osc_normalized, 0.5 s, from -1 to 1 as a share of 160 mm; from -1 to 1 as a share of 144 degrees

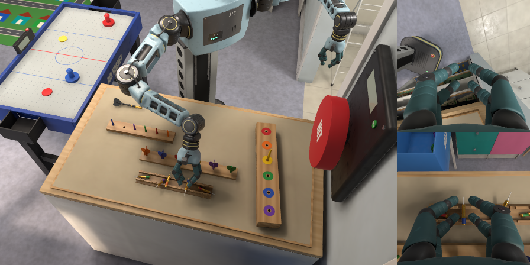R 584 -443 79, 43 -40 -81, -68 -73 0, 17, tips 19 -17 131, 19 16 131, -19 17 131, -19 -17 131. L 392 420 122, 1 0 -100, 89 45 1, 16, tips 19 16 131, 19 -16 131, -19 -16 131, -19 16 131. Base. Camera 1082 -673 1142, -51 29 -81, 50 87 0

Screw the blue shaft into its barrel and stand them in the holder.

[0.013, -0.010, -0.099, 0.000, 0.000, 0.000, 0.70, 0.000, 0.000, 0.000, 0.000, 0.000, 0.000, 0.000, 0.000, 0.000, 0.000, 0.000, 0.000, 0.000, 0.000, 0.000, 0.000, 0.000, 0.000, 0.70, 0.000, 0.000, 0.000, 0.000, 0.000, 0.000, 0.000, 0.000, 0.000, 0.000, 0.000, 0.000, 0.000, 0.000, 0.000]
